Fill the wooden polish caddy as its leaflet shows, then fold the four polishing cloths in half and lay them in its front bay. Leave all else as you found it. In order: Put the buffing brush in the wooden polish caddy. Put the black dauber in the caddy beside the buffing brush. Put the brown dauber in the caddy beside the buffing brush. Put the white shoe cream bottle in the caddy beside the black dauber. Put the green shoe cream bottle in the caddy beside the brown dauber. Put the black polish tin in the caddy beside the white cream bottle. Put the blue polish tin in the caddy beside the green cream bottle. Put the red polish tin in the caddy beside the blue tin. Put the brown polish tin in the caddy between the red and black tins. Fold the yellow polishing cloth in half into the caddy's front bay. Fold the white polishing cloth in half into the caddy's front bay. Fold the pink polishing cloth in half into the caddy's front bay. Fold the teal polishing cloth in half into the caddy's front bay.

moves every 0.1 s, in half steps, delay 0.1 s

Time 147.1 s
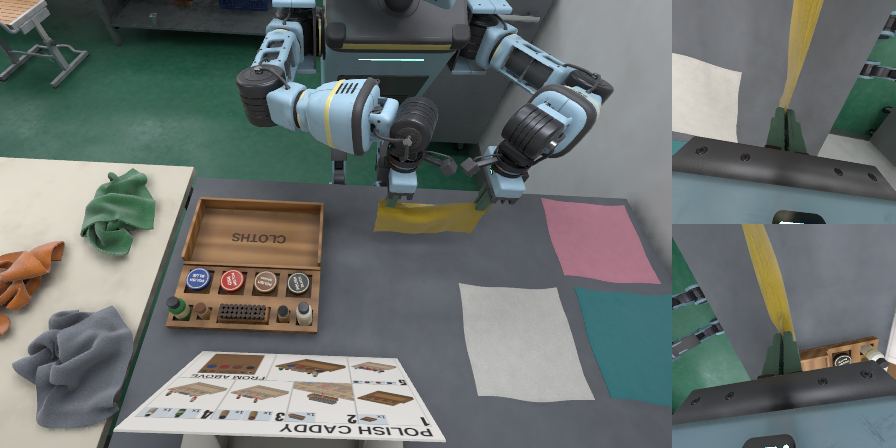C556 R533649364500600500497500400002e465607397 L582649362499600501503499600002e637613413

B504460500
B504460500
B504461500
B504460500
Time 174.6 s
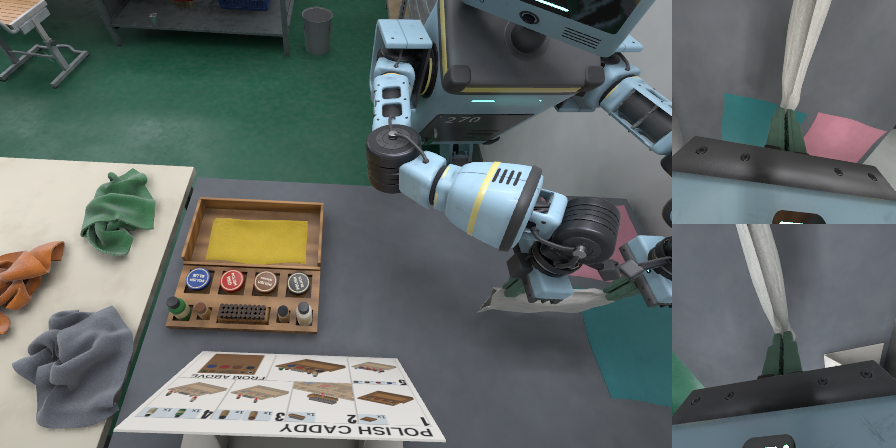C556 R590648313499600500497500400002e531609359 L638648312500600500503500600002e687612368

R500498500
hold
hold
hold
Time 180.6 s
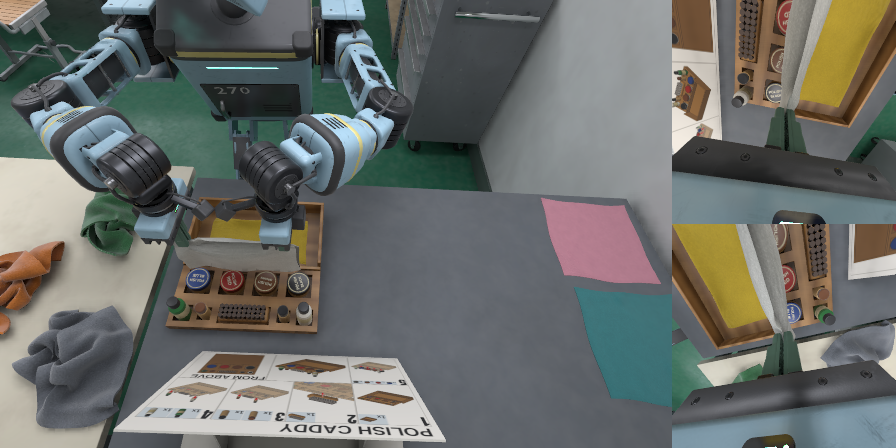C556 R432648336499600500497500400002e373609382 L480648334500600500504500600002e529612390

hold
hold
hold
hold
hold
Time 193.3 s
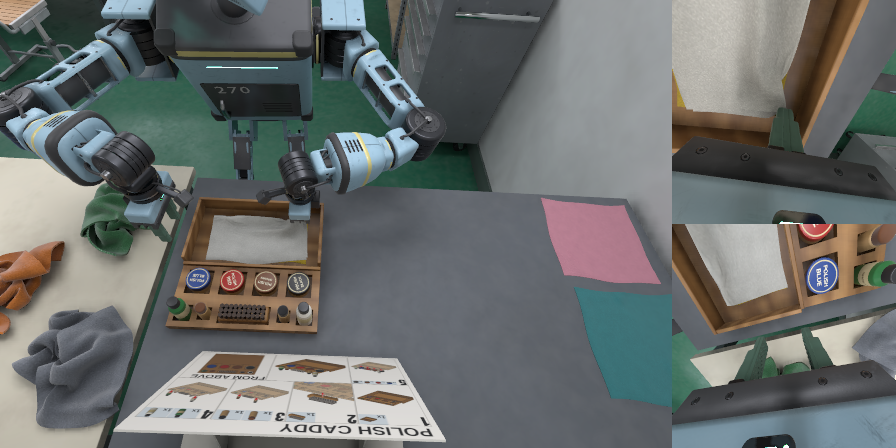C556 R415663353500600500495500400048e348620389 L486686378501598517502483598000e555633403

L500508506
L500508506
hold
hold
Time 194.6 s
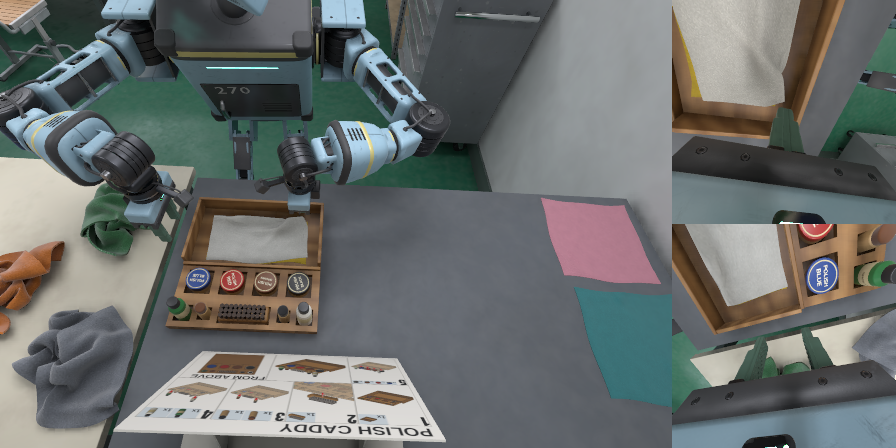C556 R415663353500600500495500400048e348620389 L487675378501599515503485599006e556627403

L544468470496500501500
L561482463496500501520
L569488458494500500500e532482523
L572490457494502500517
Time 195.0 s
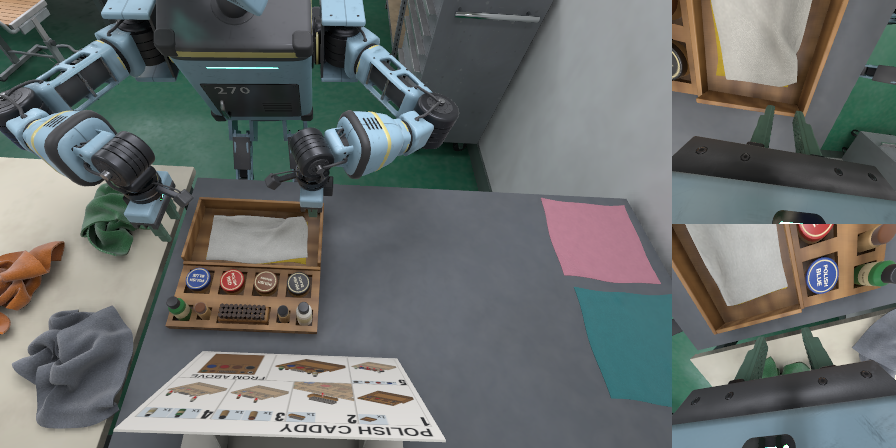C556 R415663353500600500495500400048e348620389 L497669371500599511503489599036e563624407

L573490457494502500500
L573490457494500498517
L572488457494500498500
L572488457494502500517
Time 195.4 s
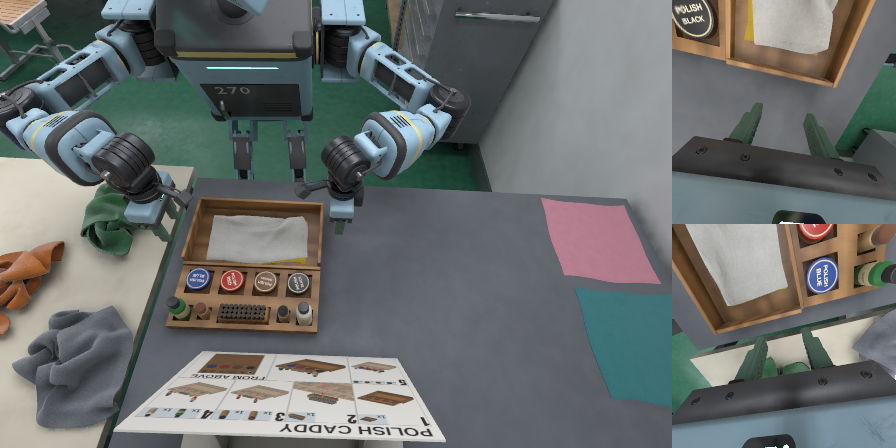C556 R415663353500600500495500400048e348620389 L513666361500600507503493600067e568622411

L573490457494502500500
L571490458494500500514
L566490461494500500500
L561492463494500498505e506488506
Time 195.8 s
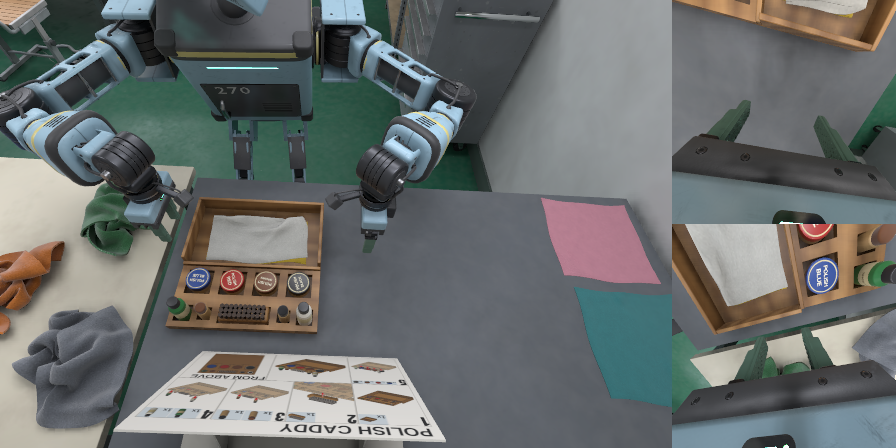C556 R415663353500600500495500400048e348620389 L528664352500600503504497600095e571621414

L545494473496500499500
R500500500 L527496484
L511498493
hold
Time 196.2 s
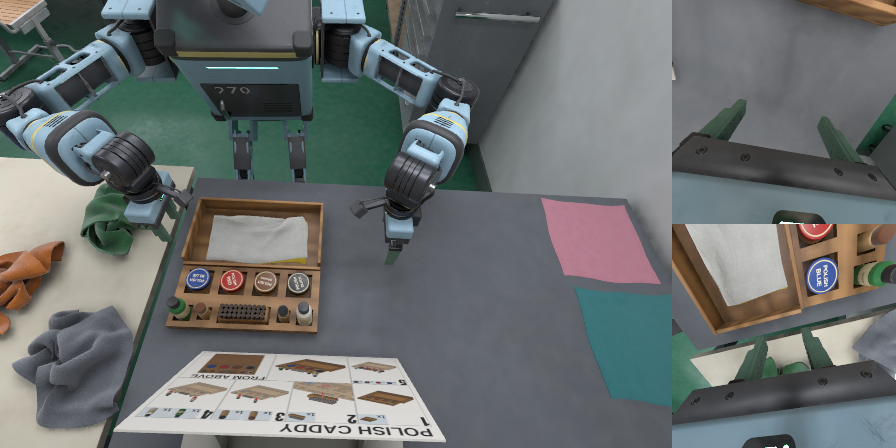C556 R415663353500600500495500400048e348620389 L537663347500600501504499600100e571620415

L500500500
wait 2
B500501500
B500504500
B499507500
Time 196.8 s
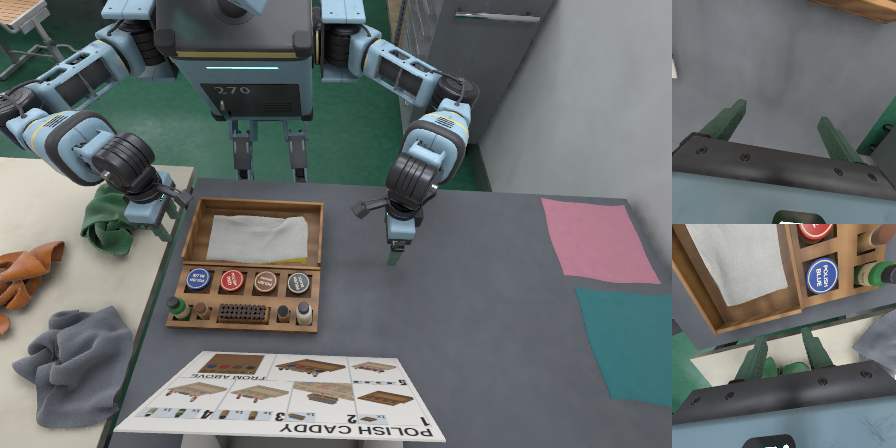C556 R416663353500600500495500400048e349620389 L537663347500600500504500600100e572620415

B498509500
B498512501
B498515501
B498517500
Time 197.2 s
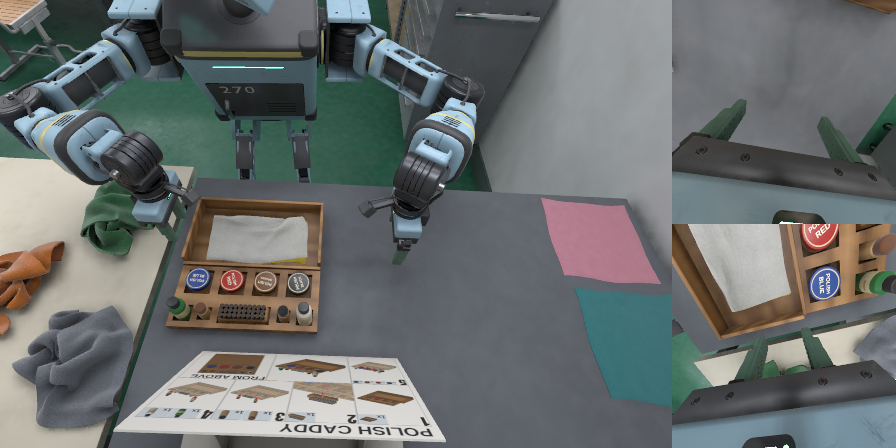C556 R420663354500600500496500400048e354620390 L542663348500600500504500600100e577620416

B498519500
B498522501
B497524501
B496526500
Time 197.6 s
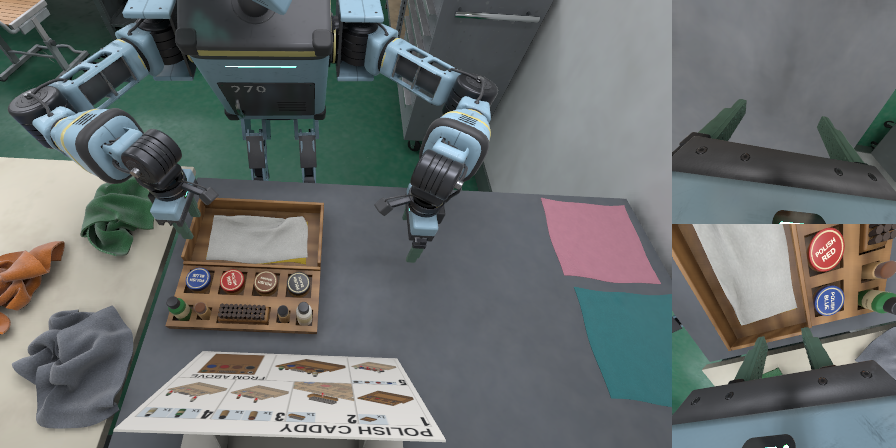C556 R429663355500600500496500400048e363620391 L551663350500600500504500600100e587620418

B496528500
B497530501
B496532501
B496533501
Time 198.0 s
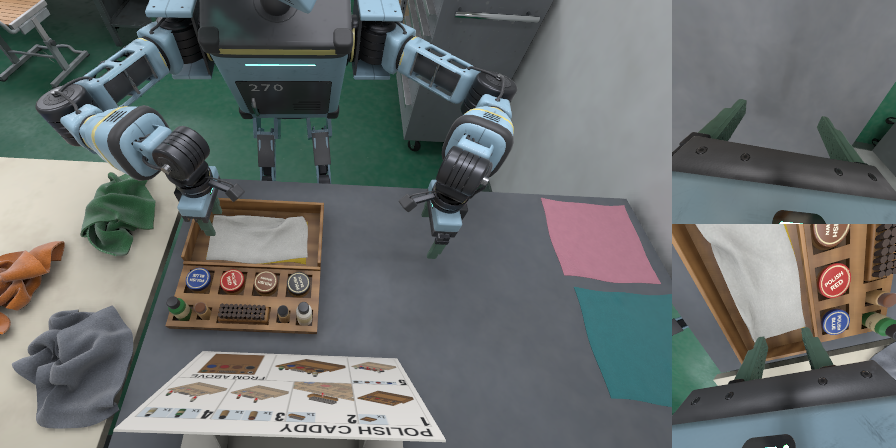C556 R442663358500600500496500400048e376620394 L564663352500600500504500600100e600620421

B496535501
B495536501
B495537501
B495537501
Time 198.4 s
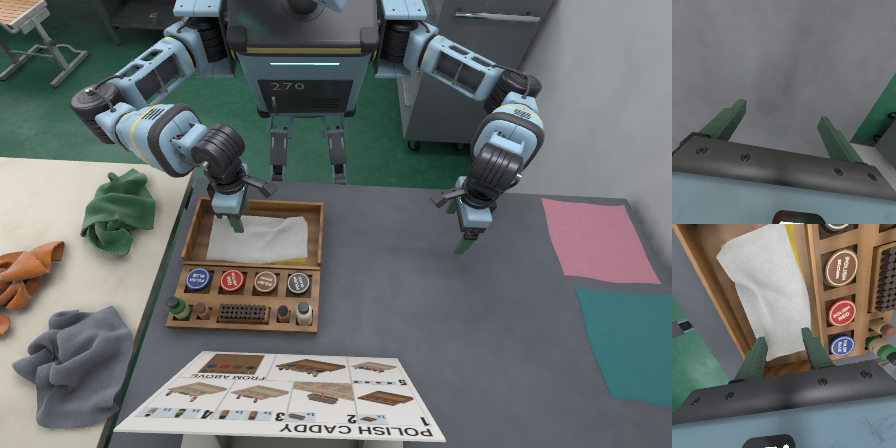C556 R458663360500600500496500400048e392620396 L580663355500600500504500600100e616620424

B495538501
B495539501
B496539501
B495539501
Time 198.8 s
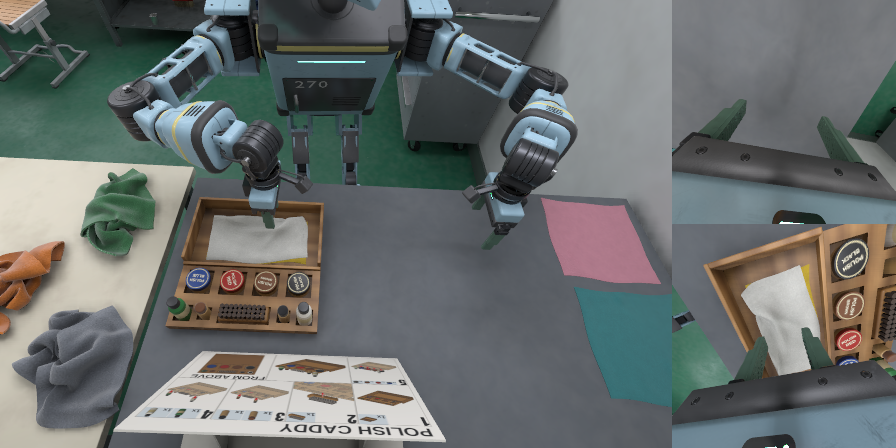C556 R475663364500600500496500400048e410620399 L597663359500600500503500600100e633620428

B495539501
B495540501
B495539501
B495538501
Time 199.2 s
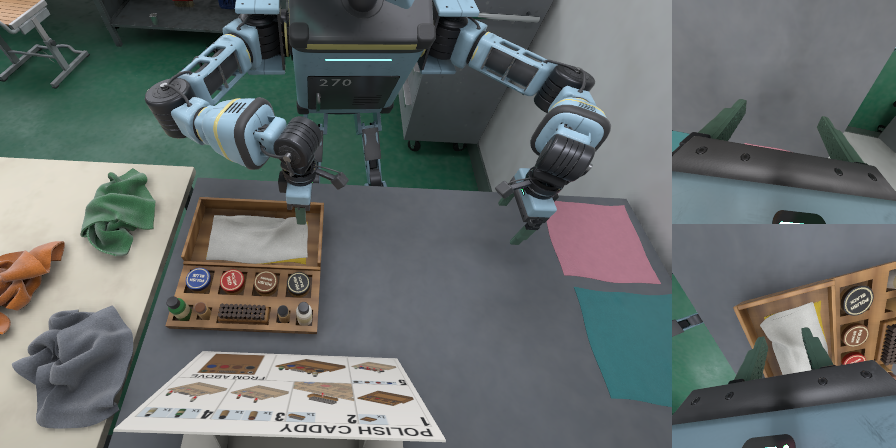C556 R493663367500600500497500400048e427620403 L614663363500600500503500600100e650620431

B496537501
B496537501
B495536501
B495534501
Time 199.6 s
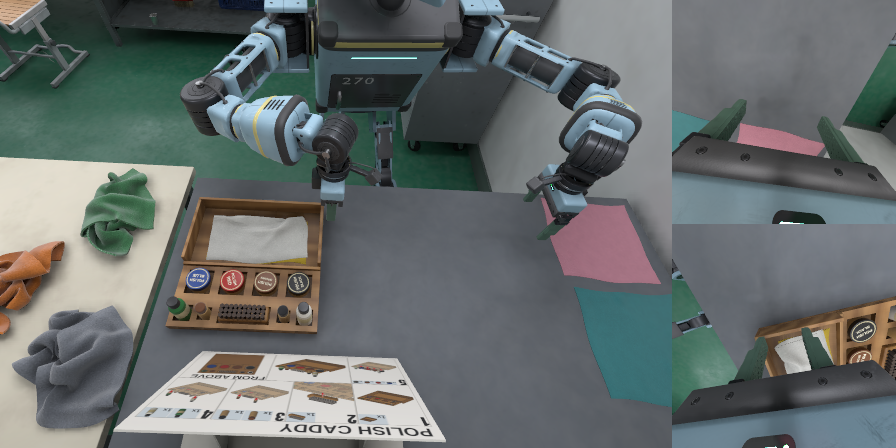C556 R509663370500600500497500400048e443620405 L631663366500600500503500600100e666620435

B496532501
B497530501
B497529501
B496527500
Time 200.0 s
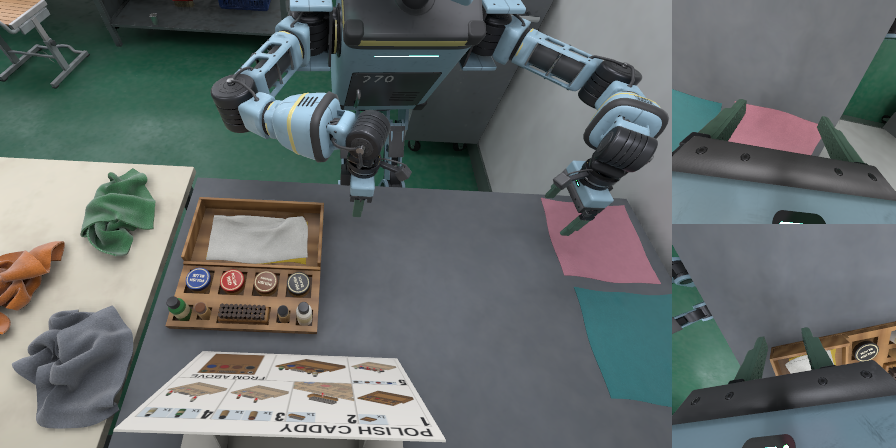C556 R524663372500600500497500400048e457620408 L645663369500600500502500600100e680620438

B496525500
B497523501
B498521501
B498518500
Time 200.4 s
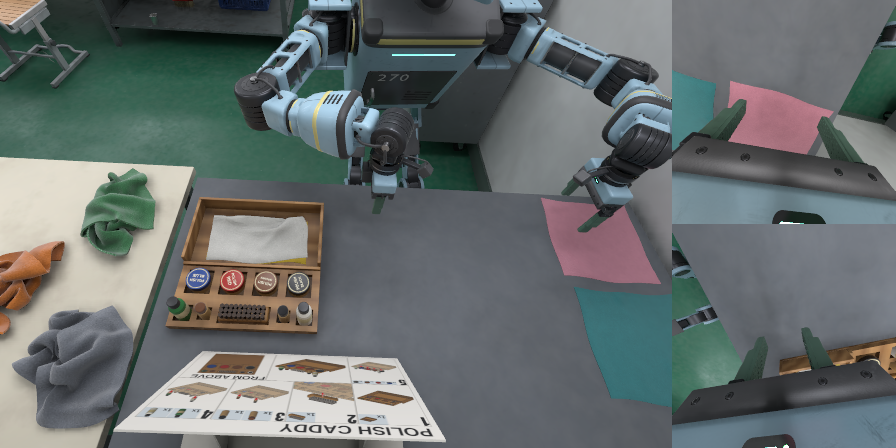C556 R535663375500600500498500400048e467620410 L656663372500600500502500600100e690620440

B498516500
B498513500
B499510501
B499508501
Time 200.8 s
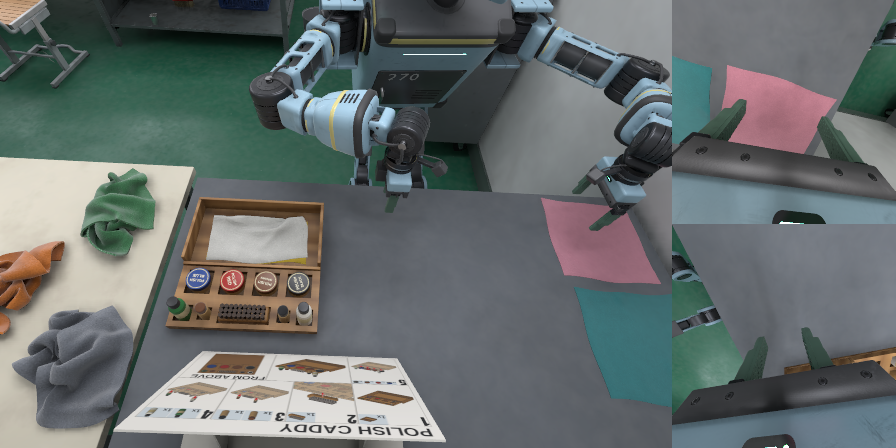C556 R541663376500600500498500400048e473620411 L663663373500600500502500600100e696620442

B499505500
B500503499
hold
hold
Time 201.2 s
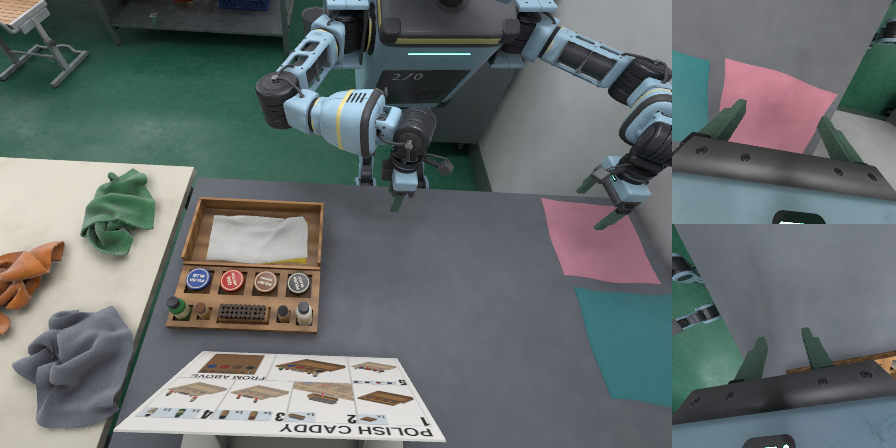C556 R543663377500600500498500400048e475620411 L665663373500600500502500600100e698620442

hold
hold
L500510500
L501522498
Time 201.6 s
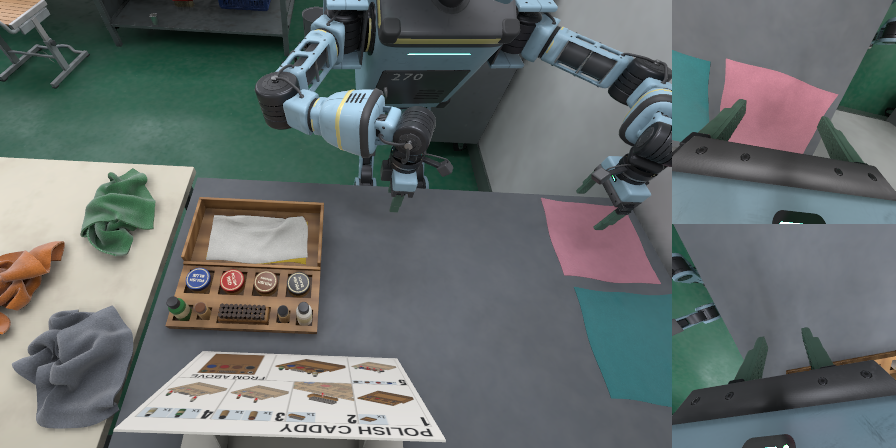C556 R543663376500600500498500400048e475620411 L665663373500600500502500600100e698620442

L499544496
L500560494
L498572493
L498572493498500499500
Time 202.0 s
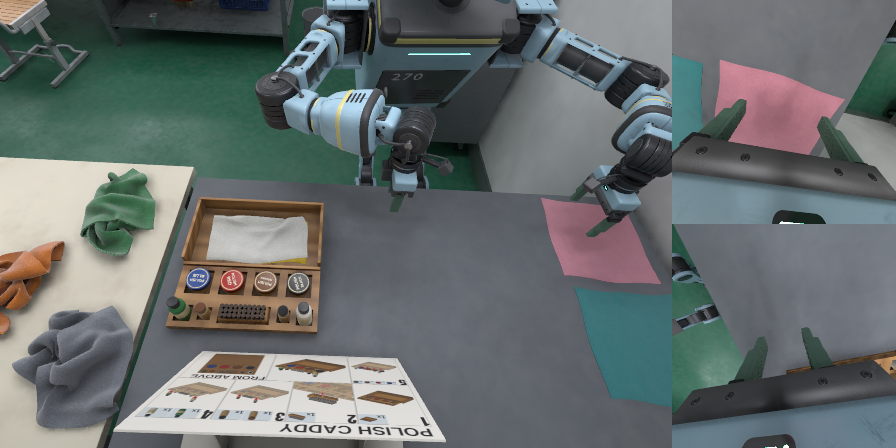C556 R543663376500600500498500400048e475620411 L665674372500600501502499600100e697625441

L499560496
L501544498
L501534498
L500530500
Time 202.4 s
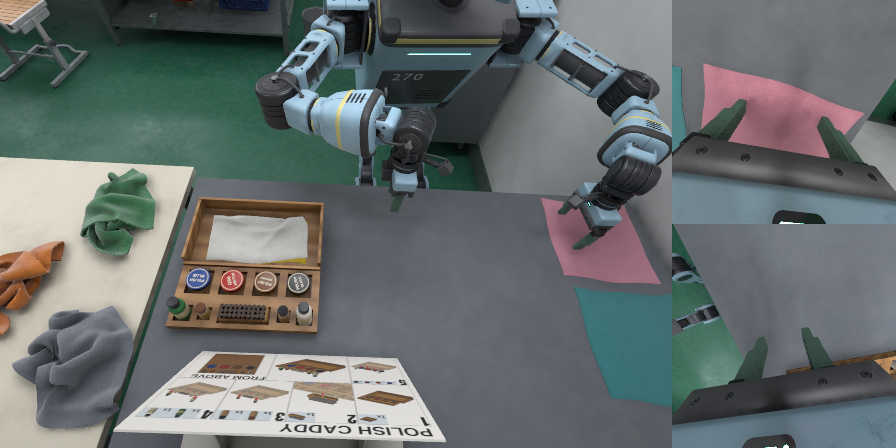C556 R543663376500600500498500400048e475620411 L664686371500600500502500600100e696630441

L500522500
L500512500e500498500
L500506500
hold
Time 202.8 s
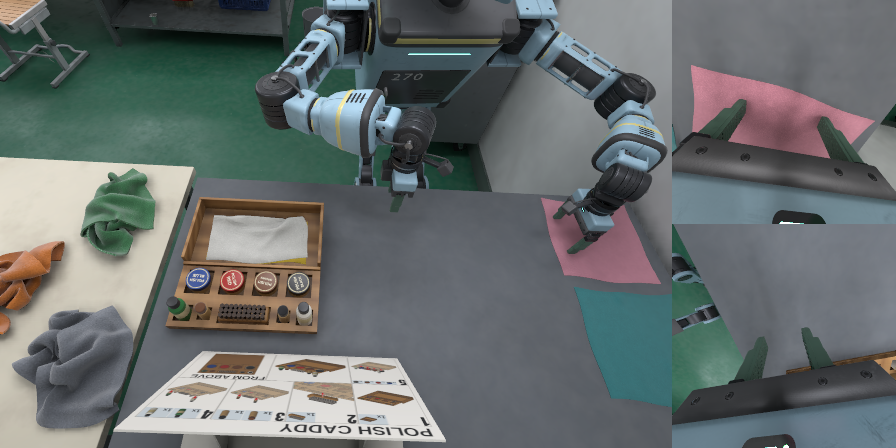C556 R543663376500600500498500400048e475620411 L664690371500600500502500600100e696630441

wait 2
L500500500
L500502500
L500506500
L500506500
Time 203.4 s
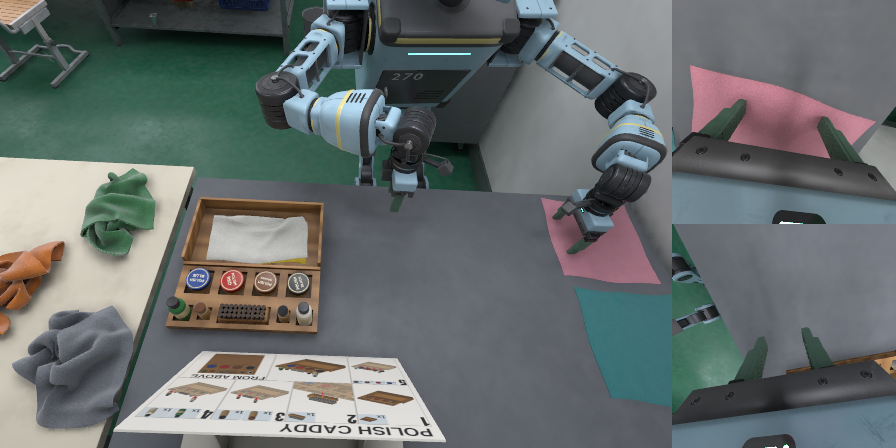C556 R543663376500600500498500400048e475620411 L664690371500600500502500600100e696631441

L500506500
L500504500
L500504500
hold
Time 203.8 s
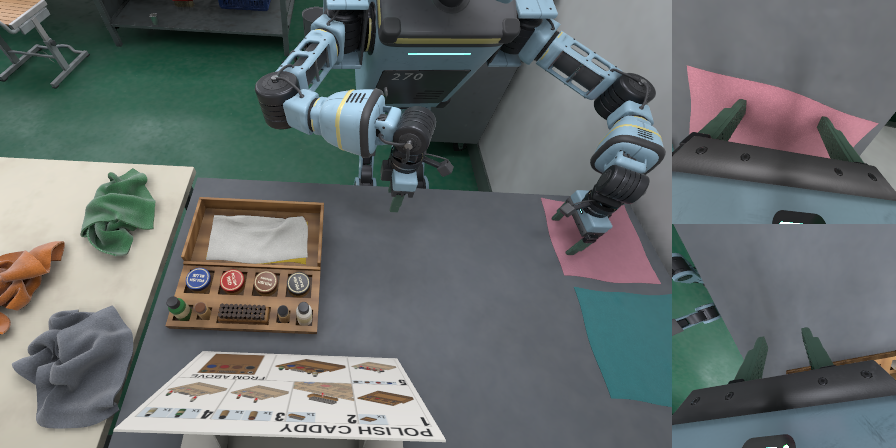C556 R543663376500600500498500400048e475620411 L664691371500600500502500600100e696631441

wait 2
L497504501
L492504499
L483504501
L475504500
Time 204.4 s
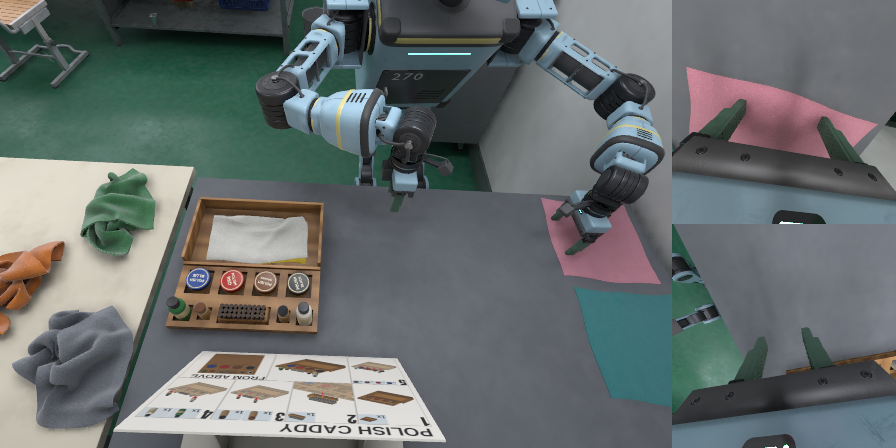C556 R543663376500600500498500400048e475620411 L663691371500600500502500600100e695631441

L464504501
L458504501
L456504500
L454504499
